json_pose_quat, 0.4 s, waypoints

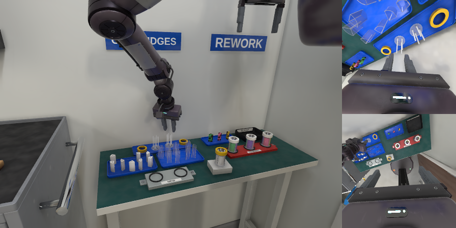R 443 30 496, 0 0 -100, 0 -100 0, 110. L 544 309 94, 31 -14 -94, 41 91 0, 30. Base. Camera -216 367 439, 94 -8 -34, -8 -100 2
{"right": {"position": [0.443, 0.030, 0.496], "rotation": [0.001, 1.000, 0.000, -0.001], "gripper": 0.110}, "left": {"position": [0.544, 0.309, 0.094], "rotation": [0.170, 0.209, 0.962, -0.034], "gripper": 0.030}, "base": [0.000, 0.000, 0.000]}

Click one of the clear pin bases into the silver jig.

{"left": {"position": [0.545, 0.309, 0.036], "rotation": [0.170, 0.209, 0.962, -0.035]}}
